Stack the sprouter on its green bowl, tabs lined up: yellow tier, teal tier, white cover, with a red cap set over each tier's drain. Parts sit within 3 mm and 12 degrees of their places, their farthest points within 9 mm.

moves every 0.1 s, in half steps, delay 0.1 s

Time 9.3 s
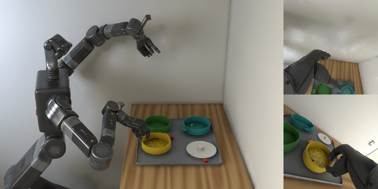C525 R497741635532594492591467475020t515529624i523564626m506564625r490540566l478539560e455724571 L516657722569573495530466411096t515512623i521394624m504394625r487393622l472396602e432638745

R489506533e536462521
Re519470506
hold
hold
R496498502
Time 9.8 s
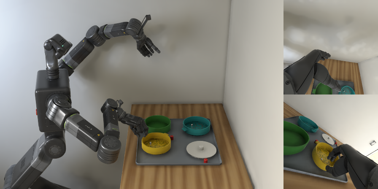C525 R495742641531595491591467475020t515529624i523564626m506564625r490540566l478539560e459718574 L516657721569573495530466411096t515512623i521394624m504394625r487393622l472396602e432638745

hold
R496502502
R498510502
R498522502
R498530502
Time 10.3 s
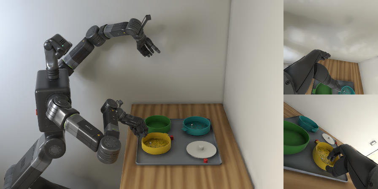C525 R495744641531595492591467475020t515529624i523564626m506564625r490540566l478539560e459720574 L516657721569573495530466411096t515512623i521394624m504394625r487393622l472396602e432638745

R496534500t500505500i500495500m500495500
R498528500
R496520500t500505500i500494500m500495500
Rt500504500i500494500m500495500
R498500502t500504500i500494500m500495500
